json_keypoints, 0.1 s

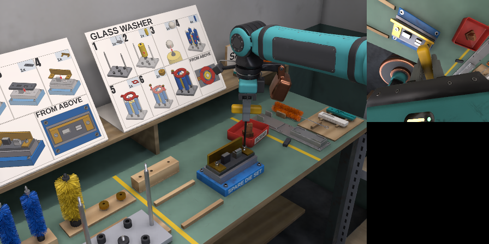R 703 -37 188, 0 0 -100, 69 -72 0, 19. Camera 19 713 749, 69 -53 -50, -62 -78 -4
{"arm": {"points": [702.9, -37.1, 307.9, 689.6, -22.6, 187.9, 716.8, -50.9, 187.9]}}

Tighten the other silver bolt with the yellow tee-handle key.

{"arm": {"points": [702.3, -36.7, 307.7, 700.2, -26.6, 187.7, 705.2, -46.5, 187.7]}}
